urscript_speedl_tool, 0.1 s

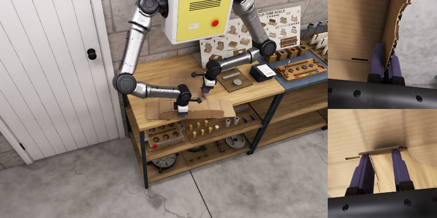R 276 1087 1136, -14 99 -1, -4 0 100, 30. L 118 1110 944, 1 100 -3, 5 -3 -100, 3. Base. Camera 1153, 1 75 66, 100 -1 0

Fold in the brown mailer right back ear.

speedl(in_tool([0.093, -0.007, 0.073, -0.02, -0.48, -0.01]), a=5) # right
rq_move(174) # right
speedl(in_tool([0.000, 0.000, 0.000, 0.00, 0.00, 0.00]), a=5) # left
rq_move(255) # left
set_base([0.000, 0.000, 0.00])
